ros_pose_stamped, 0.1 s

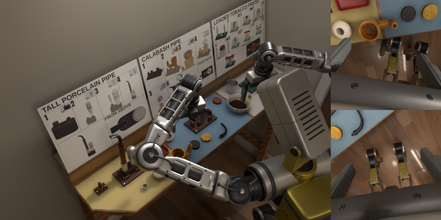R 398 -65 247, 0 0 -100, 0 -100 0, 110. L 370 249 211, 0 0 -100, 0 -100 0, 110. Base. Camera -371 609 1109, 67 -24 -70, -34 -94 0
right_pose: {position: {x: 0.3982, y: -0.0649, z: 0.2473}, orientation: {x: -1.000, y: 0.000, z: 0.000, w: 0.000}}
right_gripper: {position: 0.1100}
left_pose: {position: {x: 0.3698, y: 0.2492, z: 0.2113}, orientation: {x: 1.000, y: -0.002, z: 0.002, w: 0.000}}
left_gripper: {position: 0.1100}
base: {forward: 0.0000, left: 0.0000, turn_left: 0.000}

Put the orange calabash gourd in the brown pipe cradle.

right_pose: {position: {x: 0.3982, y: -0.0650, z: 0.2473}, orientation: {x: -1.000, y: 0.000, z: 0.000, w: 0.000}}
left_pose: {position: {x: 0.3698, y: 0.2493, z: 0.2113}, orientation: {x: 1.000, y: -0.002, z: 0.002, w: 0.000}}
base: {forward: 0.0020, left: 0.0000, turn_left: 0.009}
